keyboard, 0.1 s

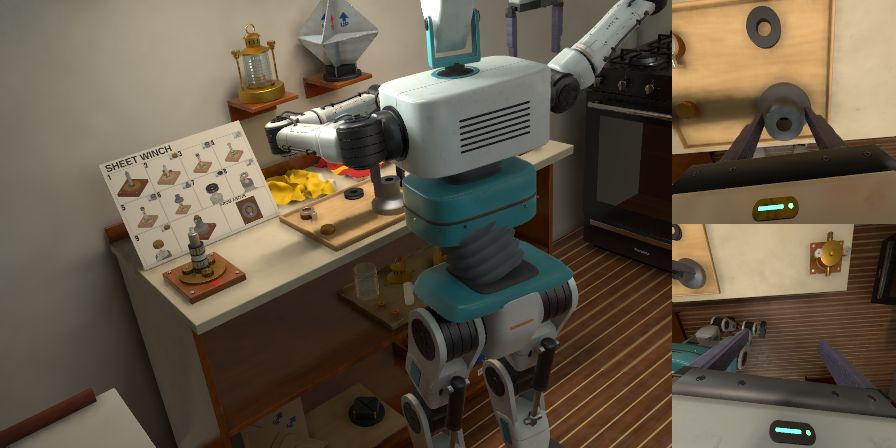R 472 431 1769, 0 100 0, 91 0 41, 128. L 53 732 1697, 0 100 0, 78 0 63, 76. Base. Camera 1648, -6 44 90, 99 13 0

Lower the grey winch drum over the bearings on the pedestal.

L> x40
